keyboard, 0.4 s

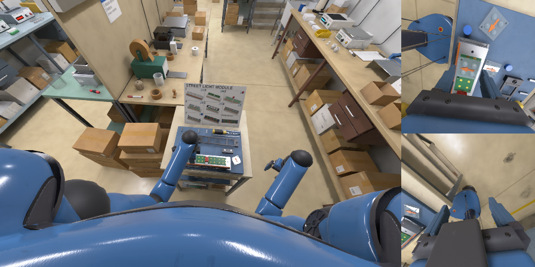R 414 746 208, 0 100 0, 79 0 -61, 94. L -48 757 314, 0 100 0, 5 0 100, 57. Base. Camera 845, 0 84 54, 100 0 0

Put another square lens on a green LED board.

L> a61 w22 q35
